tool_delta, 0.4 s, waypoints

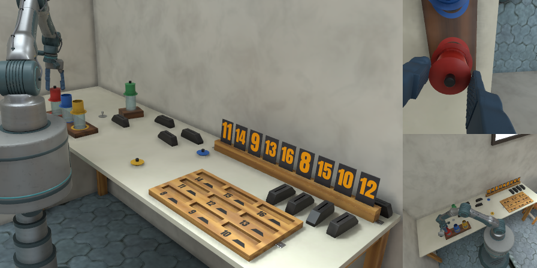R -751 575 2000, -13 99 -6, -89 -14 -43, 54. Base. Camera 740, 1 37 93, 100 -3 0

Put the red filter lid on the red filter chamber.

R502500500500500500497 B500500500
